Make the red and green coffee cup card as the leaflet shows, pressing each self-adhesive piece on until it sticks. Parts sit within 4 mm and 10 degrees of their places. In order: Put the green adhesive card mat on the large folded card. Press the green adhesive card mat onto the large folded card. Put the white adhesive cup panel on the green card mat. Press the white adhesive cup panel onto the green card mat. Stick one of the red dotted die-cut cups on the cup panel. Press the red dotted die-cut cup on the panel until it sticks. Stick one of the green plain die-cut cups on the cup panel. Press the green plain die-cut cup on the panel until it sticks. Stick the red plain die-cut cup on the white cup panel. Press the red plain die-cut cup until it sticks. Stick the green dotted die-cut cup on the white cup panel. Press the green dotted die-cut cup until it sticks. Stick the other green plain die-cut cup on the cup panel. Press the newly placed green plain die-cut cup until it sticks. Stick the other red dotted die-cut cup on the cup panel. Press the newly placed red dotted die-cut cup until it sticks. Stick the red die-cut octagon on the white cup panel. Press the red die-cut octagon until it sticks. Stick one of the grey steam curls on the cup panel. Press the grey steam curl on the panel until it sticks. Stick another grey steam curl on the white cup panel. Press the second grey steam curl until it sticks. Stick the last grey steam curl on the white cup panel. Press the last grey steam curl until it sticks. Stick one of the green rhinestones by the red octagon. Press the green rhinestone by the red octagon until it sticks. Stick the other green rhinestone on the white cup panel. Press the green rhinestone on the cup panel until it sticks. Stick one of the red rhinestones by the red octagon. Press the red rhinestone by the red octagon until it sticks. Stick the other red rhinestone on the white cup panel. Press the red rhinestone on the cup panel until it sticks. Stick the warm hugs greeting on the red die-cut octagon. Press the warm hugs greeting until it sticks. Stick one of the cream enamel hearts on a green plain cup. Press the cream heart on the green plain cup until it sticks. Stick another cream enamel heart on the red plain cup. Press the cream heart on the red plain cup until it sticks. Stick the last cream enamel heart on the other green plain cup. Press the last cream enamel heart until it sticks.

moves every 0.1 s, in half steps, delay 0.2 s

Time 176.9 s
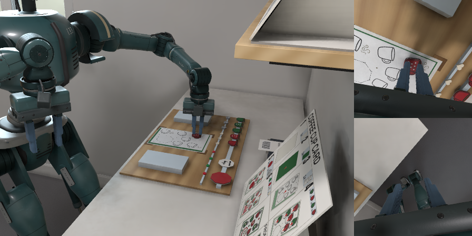C524 R432597423498600500422498437045e371565387 L525642546499600499599501490013e489574610

L584486522500510500500
L589492525500512500500
L591496524499512498500
L591504524501512498500
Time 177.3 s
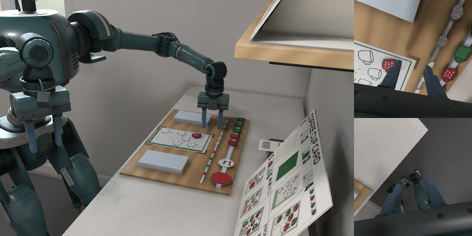C524 R432597423498600500422498437045e371565387 L540637550499600499599501483045e491574607

L589508523502510499500
L568514517500508500500
L543516512499506498500
L523512508
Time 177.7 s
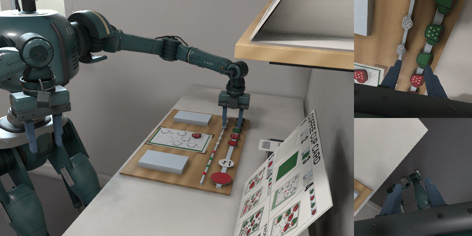C524 R432597423498600500422498437045e371565387 L559638555499600499597501475045e497575597

L509506503
hold
hold
L500500500
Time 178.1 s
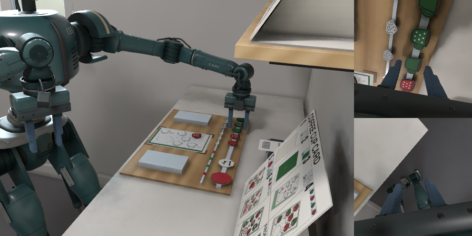C524 R432597423498600500422498437045e371565387 L564641556499600499596500473045e499576592

hold
L500502500
L500512500500502500500
L500520500498502501500
L500514500
L500504500
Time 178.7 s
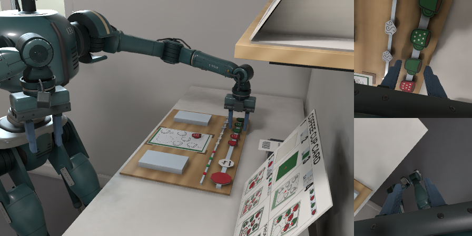C524 R432597423498600500422498437045e371565387 L564642556500600499596500472045e498577592

L499500498
L499500498500500500494
L500500500
hold
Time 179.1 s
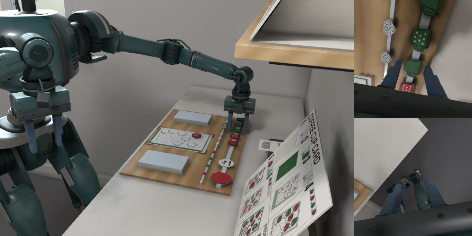C524 R432597423498600500422498437045e371565387 L564644556499600498596500472045e498578592

hold
L500500500500500500490
hold
hold
hold
